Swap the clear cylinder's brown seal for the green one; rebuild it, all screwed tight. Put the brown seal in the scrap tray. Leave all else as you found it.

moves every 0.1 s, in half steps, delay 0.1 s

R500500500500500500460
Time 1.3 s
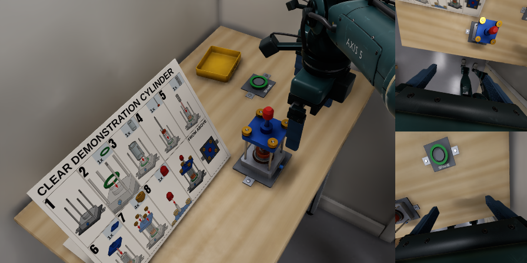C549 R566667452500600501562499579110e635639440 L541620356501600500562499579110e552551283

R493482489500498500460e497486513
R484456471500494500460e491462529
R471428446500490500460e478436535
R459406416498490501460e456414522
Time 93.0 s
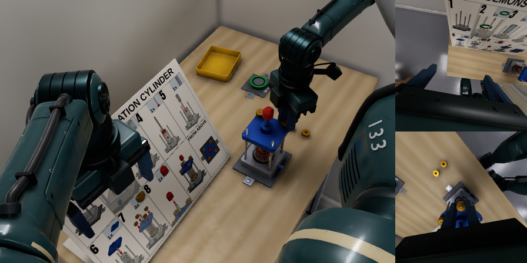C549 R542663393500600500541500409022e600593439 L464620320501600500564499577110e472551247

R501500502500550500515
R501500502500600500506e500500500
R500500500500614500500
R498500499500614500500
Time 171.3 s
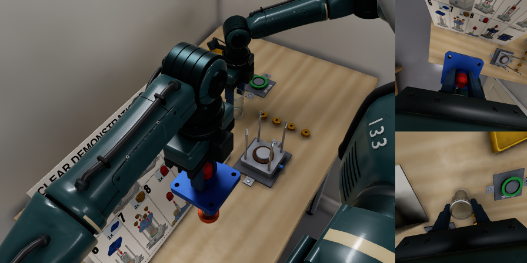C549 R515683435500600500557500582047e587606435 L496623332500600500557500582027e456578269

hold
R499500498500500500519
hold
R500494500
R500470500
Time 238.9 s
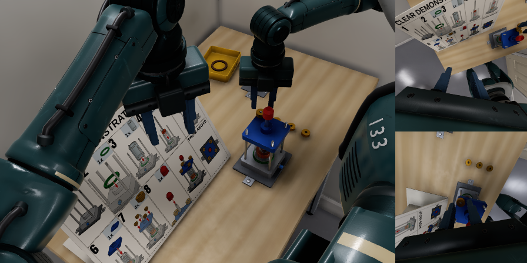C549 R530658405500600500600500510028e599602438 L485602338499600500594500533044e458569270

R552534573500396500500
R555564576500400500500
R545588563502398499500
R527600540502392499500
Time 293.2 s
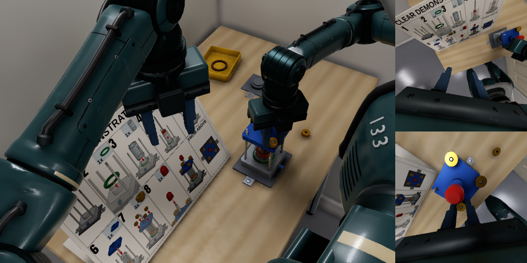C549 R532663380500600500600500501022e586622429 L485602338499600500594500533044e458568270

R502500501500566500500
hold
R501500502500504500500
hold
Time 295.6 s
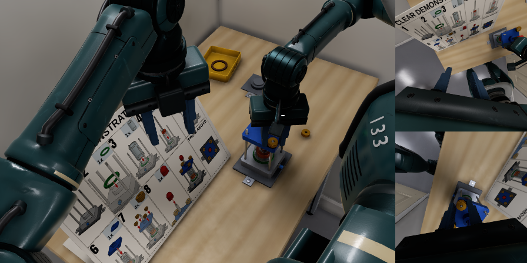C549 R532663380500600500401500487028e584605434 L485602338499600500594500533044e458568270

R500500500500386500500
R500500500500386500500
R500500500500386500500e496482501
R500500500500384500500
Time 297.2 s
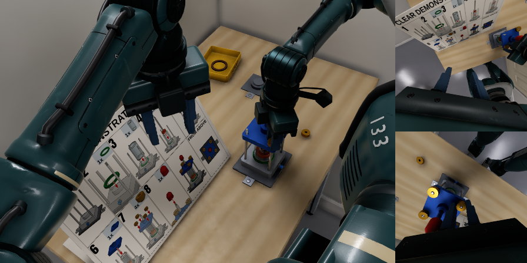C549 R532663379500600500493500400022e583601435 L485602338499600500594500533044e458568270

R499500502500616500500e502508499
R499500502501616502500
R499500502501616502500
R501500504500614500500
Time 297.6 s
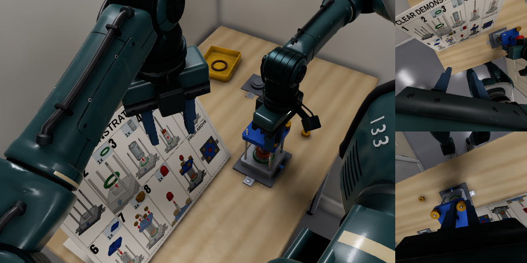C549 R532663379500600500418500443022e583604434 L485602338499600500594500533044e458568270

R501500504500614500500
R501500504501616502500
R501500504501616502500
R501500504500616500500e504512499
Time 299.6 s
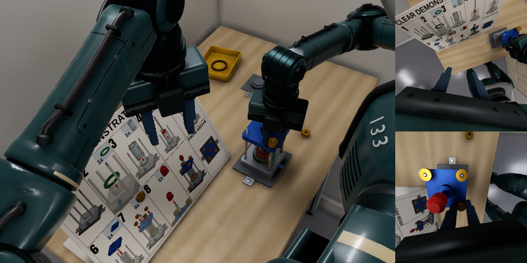C549 R532663380500600499592500461022e587624429 L485602338499600500594500533044e458568270

hold
R501500502500452500515
R500502500502402499506
R500502500502384499500
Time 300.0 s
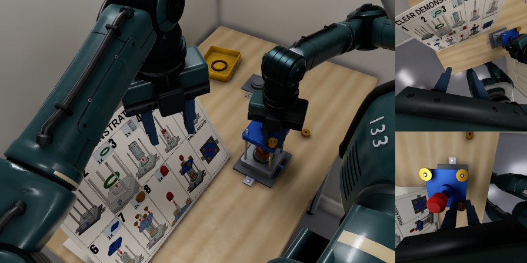C549 R532663380500600499597500475025e587623429 L485602338499600500594500533044e458568270

R500500500500384500500e497472511
R500500500500386500500
R502500499500386500500
R500500500500386500500
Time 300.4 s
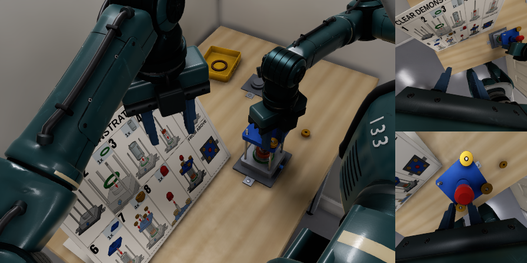C549 R532664380500600500574500567028e586617432 L485602338499600500594500533044e458568270

R500500500500386500500
R500500500500386500500e495476505
R500500500502386499500
R500500500502386499500
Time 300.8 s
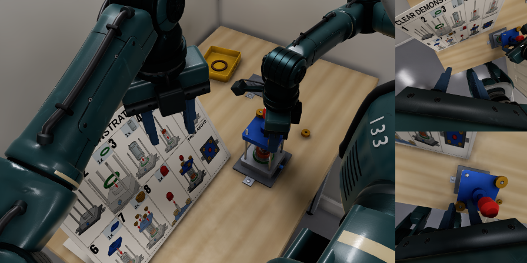C549 R532664380500600500507500600028e586613433 L485602338499600500594500533044e458568270

R499500498499386498500
R500500500499386498500
R500500500500386500500e497478505
R500500500500386500500
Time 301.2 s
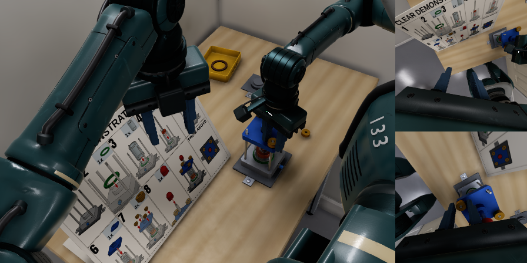C549 R532664380501600500428500569028e585610433 L485602338499600500594500533044e458568270

R500498500500386500500
R500500500500386500500
R500500500501386502500
R500500500502386501500
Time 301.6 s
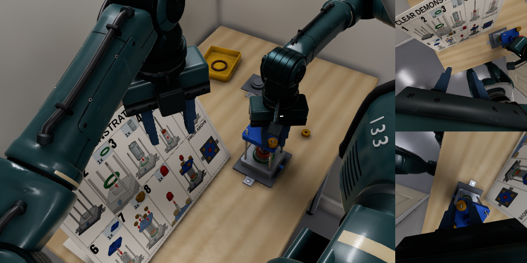C549 R532664380500600500401500489028e584606434 L485602338499600500594500533044e458568270

R500500500502394499500e494482502
R500500500500434500500
R498500501500478500500
R500500500
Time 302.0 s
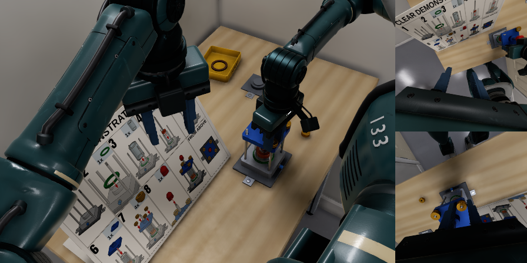C549 R532664380500600500432500427028e584603435 L485602338499600500594500533044e458568270

hold
R500500500500508500472
R500500500500546500500
R500500500500586500500
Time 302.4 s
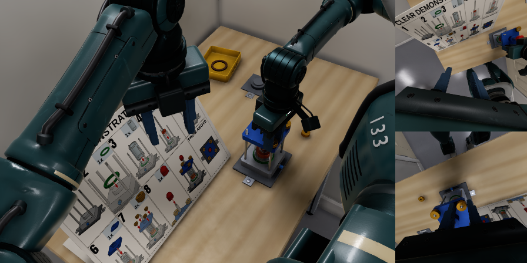C549 R532664380500600500431500427026e583603434 L485602338499600500594500533044e458568270

R501500502500604500500
R501500502500606500500
R501500502500606500500e504510501
R501500502498606501500
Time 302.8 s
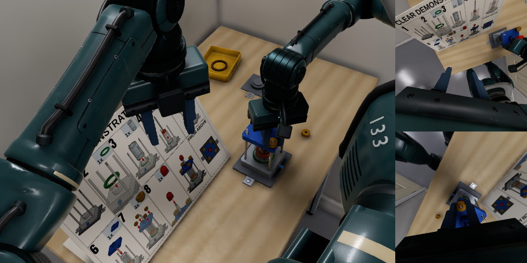C549 R532664379500600500400500491022e584606434 L485602338499600500594500533044e458568270

R501500502499606502500
R501500502501608502500
R502500501500608500500
R502500501500606500500
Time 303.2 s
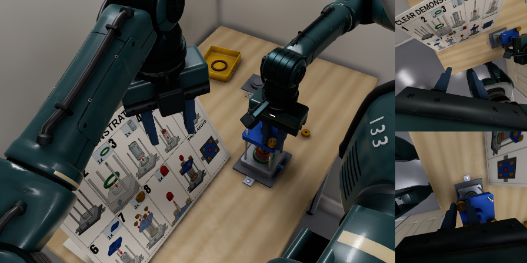C549 R532664379500600500432500573022e585610433 L485602338499600500594500533044e458568270

R502500501500606500500e503512497
R502500501500606500500
R502500501500606500500
R502500501500606500500
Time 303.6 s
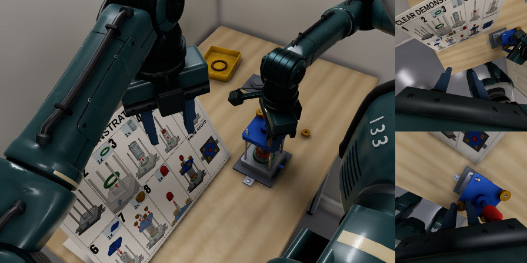C549 R532664379500600500496500600022e585613433 L485602338499600500594500533044e458568270

R502500501500608500500
R502500501498608501500
R502500501498608501500e507514496
R502500501500608500500
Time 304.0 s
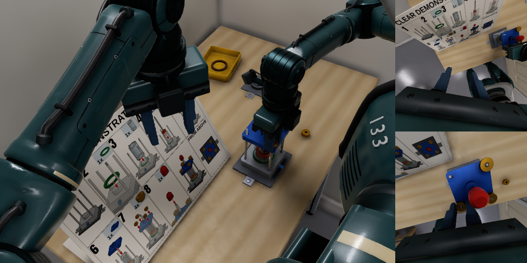C549 R532664379500600500570500571022e586618431 L485602338499600500594500533044e458568270

R502500501500606500500
R502500501500608500500
R501500504500610500500
R502500501500602500500
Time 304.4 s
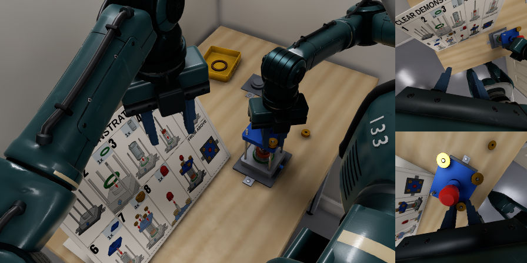C549 R532664379500600500600500499023e587622430 L485602338499600500594500533044e458568270

R502500499500564500500
hold
hold
hold
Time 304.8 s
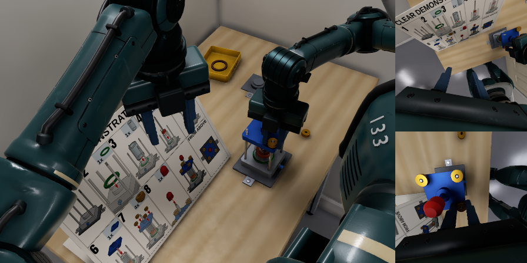C549 R532664380500600500588500453022e587625428 L485602338499600500594500533044e458568270

R500500500500502500515
R500500500500502500506
R500498500
hold
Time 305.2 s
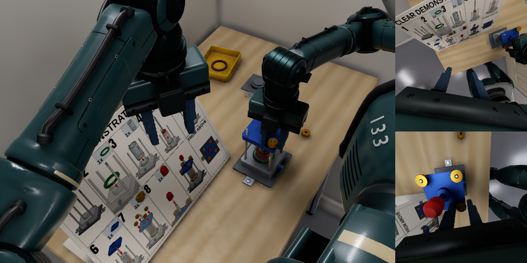C549 R532664380500600500588500452028e587625428 L485602338499600500594500533044e458568270

R500486500500478500500e496484507
R500466500500438500500e488456518
R513464503500412500500e498440525
R535482507500404500500e527454524
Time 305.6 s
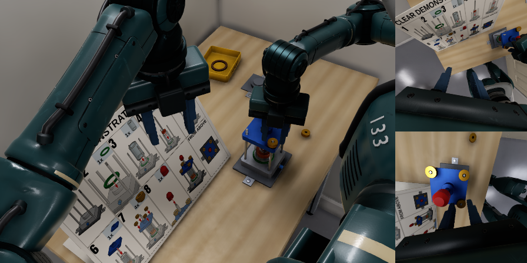C549 R533658380500600500599500490028e586617432 L485602338499600500594500533044e458568270

R564496523500404500500
R592500542500404500500
R597518561499408498500
R580548576501412498500
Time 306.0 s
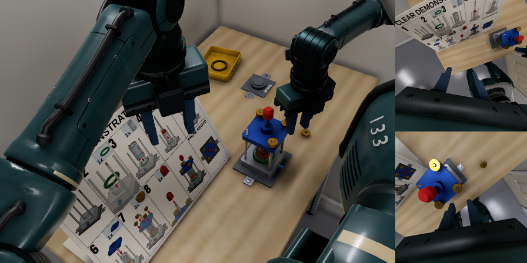C549 R551659389500600499581501558028e609610436 L485602338499600500594500533044e458568270

R560572588502414499500
R540586591500414500500
R525592587502412499500
R512588561502408499500
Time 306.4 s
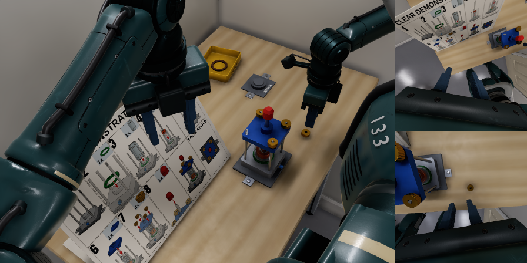C549 R560675406500600499536501593028e628607434 L485602338499600500594500533044e458568270

R502574532502412499500
R499542511502444499500
hold
R498500501
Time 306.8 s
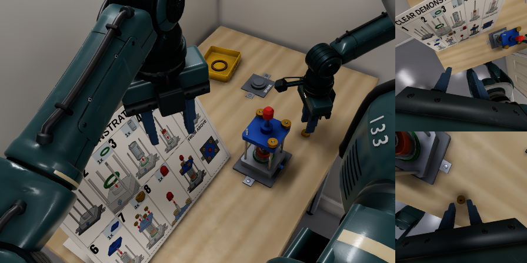C549 R562688412501600500486500599028e630609433 L485602338499600500594500533044e458568270

hold
R498502501500500500506
R498518499
R499534498499500502500
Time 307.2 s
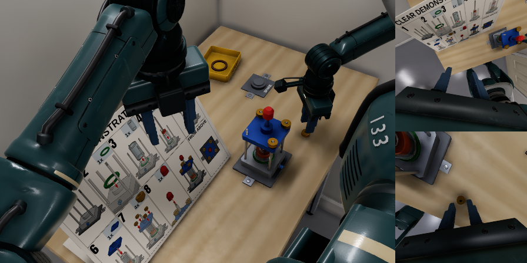C549 R561689412500600500486500599034e629610433 L485602338499600500594500533044e458568270

R500536500
R500530500
R500518500
hold
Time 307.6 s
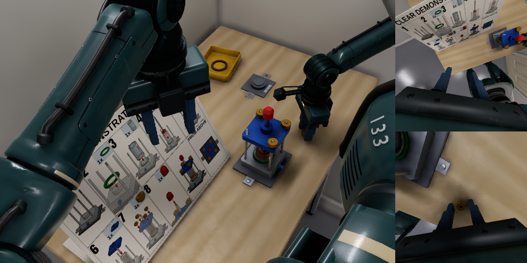C549 R561696412500600500486500599034e628612432 L485602338499600500594500533044e458568270

hold
hold
R500498500500500500466
hold
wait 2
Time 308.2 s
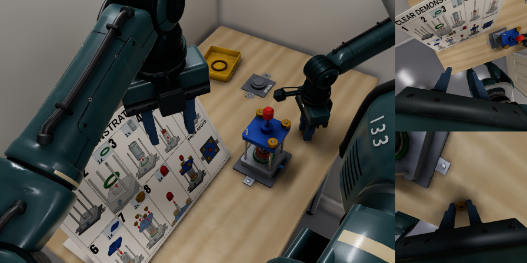C549 R561696412500600500486500599023e628612432 L485602338499600500594500533044e458568270

hold
hold
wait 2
R500474500500454500500
R500444500502408499500
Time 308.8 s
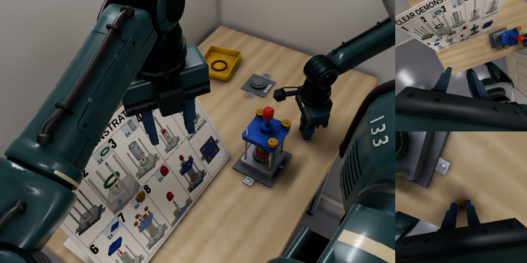C549 R561695412500600499481500598022e628612432 L485602338499600500594500533044e458568270

R500418500502392499500
R498400501499390498500
R478394502499390498500
R451396503501390498500e458472519
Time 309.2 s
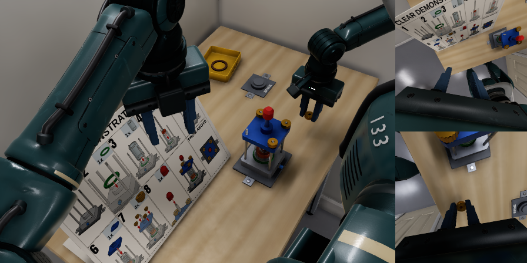C549 R560675412500600500415500553022e631605433 L485602338499600500594500533044e458568270

R415410498501390498500e414480527
R387428488500390500500
R381460465500390500500
R390488444500390500500
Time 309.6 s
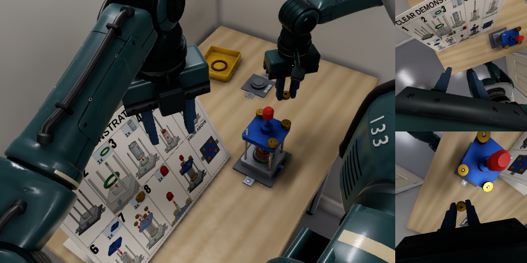C549 R540657411500600500404500472022e614601438 L485602338499600500594501533044e458568270

R405500423500390500500
R423500413501392502500
R450500426501392502500e421494482
R473502451501390502500
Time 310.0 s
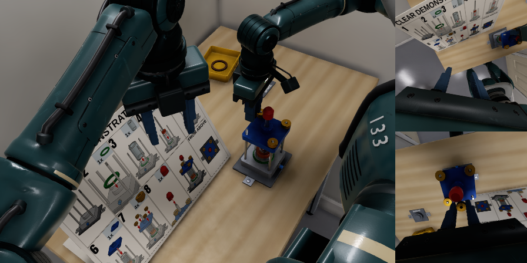C549 R520657392501600501467501406022e582602434 L485602338499600500594500533044e458568270

R490508476498390501500
R498512494500398500500
R500508500500438500500
hold
